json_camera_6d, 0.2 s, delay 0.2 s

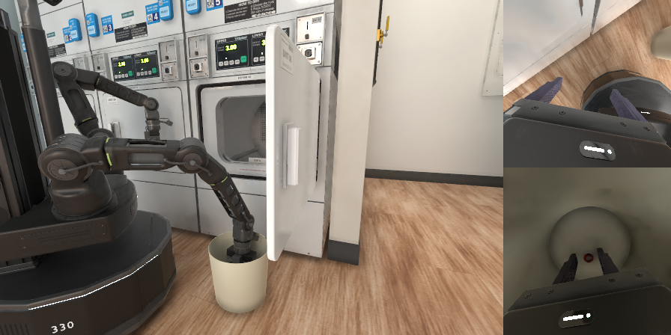R -47 464 916, -6 99 13, 89 11 -43, 46. L -479 -48 1172, 2 98 22, 38 19 -91, 110. Camera 685, -2 -98 -22
{"right": {"position": [-0.047, 0.464, 0.916], "rotation": [0.442, -0.085, 0.893, 0.895, 0.111, -0.432], "gripper": 0.046}, "left": {"position": [-0.479, -0.048, 1.172], "rotation": [0.926, -0.100, 0.363, 0.376, 0.194, -0.906], "gripper": 0.110}}

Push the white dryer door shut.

{"right": {"position": [-0.048, 0.389, 0.900], "rotation": [0.442, -0.085, 0.893, 0.895, 0.111, -0.432], "gripper": 0.046}, "left": {"position": [-0.479, -0.048, 1.172], "rotation": [0.926, -0.101, 0.363, 0.376, 0.194, -0.906], "gripper": 0.110}}
